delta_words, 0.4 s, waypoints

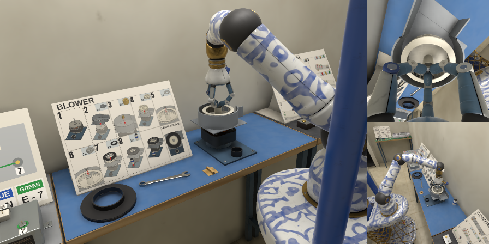R 106 364 989, 0 100 0, 50 0 -87, 8, tips 0 -11 132, 10 6 132, -11 6 133. Base. Camera 1351, -3 39 92, 100 7 0

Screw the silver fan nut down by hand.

R away 1 cw 7 close 1t500499500i501500500m499500500 B500500500
